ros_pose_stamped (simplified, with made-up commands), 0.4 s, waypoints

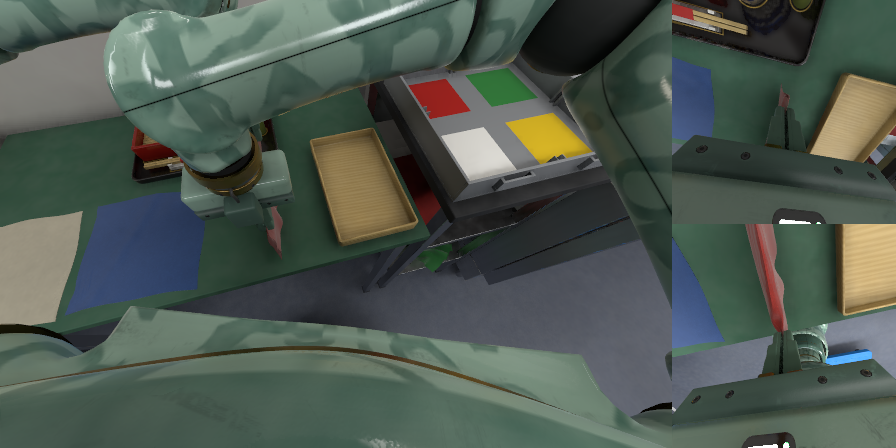R 319 132 128, 0 1 -100, 34 -94 -1, 2. L 503 196 129, -1 0 -100, 35 -94 0, 2. Base. Head 6 64. Camera 176 6 441, 43 4 -90, 10 -100 0
right_pose: {position: {x: 0.3192, y: 0.1316, z: 0.1284}, orientation: {x: -0.985, y: -0.172, z: -0.001, w: 0.006}}
right_gripper: {position: 0.0018}
left_pose: {position: {x: 0.5025, y: 0.1961, z: 0.1287}, orientation: {x: -0.984, y: -0.179, z: 0.006, w: 0.001}}
left_gripper: {position: 0.0020}
base: {forward: 0.0000, left: 0.0000, turn_left: 0.000}
head: {pan: 0.098, tilt: 1.120}

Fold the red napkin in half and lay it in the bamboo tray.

right_pose: {position: {x: 0.3188, y: 0.1314, z: 0.1281}, orientation: {x: -0.985, y: -0.171, z: 0.000, w: 0.006}}
right_gripper: {position: 0.0007}
left_pose: {position: {x: 0.5029, y: 0.1964, z: 0.1284}, orientation: {x: -0.984, y: -0.179, z: 0.005, w: 0.001}}
left_gripper: {position: 0.0013}
head: {pan: 0.099, tilt: 1.118}
